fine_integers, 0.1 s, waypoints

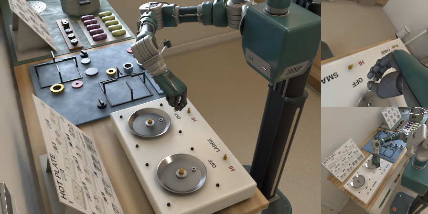R 397 -32 997, -1 0 -100, -50 87 0, 3, tips 15 38 124, 24 55 125, 6 58 125, -10 42 57, -21 41 52. Base. Camera 831 778 1767, -32 -69 -65, -90 43 -2
39718,-3237,99747,8119,-30241,-15,320,1544,3839,12393,2359,5498,12501,587,5821,12464,-955,4162,5711,-2142,4070,5225,0,0,0

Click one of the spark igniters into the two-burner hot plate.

39681,-3313,99754,8168,-30198,-15,0,1541,4454,12206,2260,5301,12402,580,5468,12324,-1056,4232,5652,-2138,4189,5110,133,9777,2
